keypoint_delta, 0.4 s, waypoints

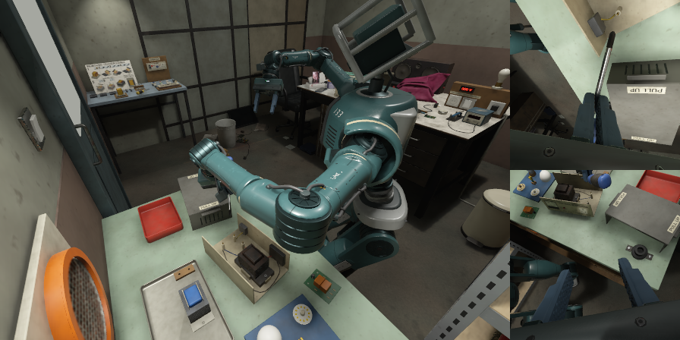R 25 322 901, -21 75 -62, -94 0 33, 57. L -99 472 586, 15 89 42, -99 16 2, 5. Base. Camera 662, -2 56 83, 100 3 0

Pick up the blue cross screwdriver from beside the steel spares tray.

R500500500 L549496616519470545509474536 B500500500
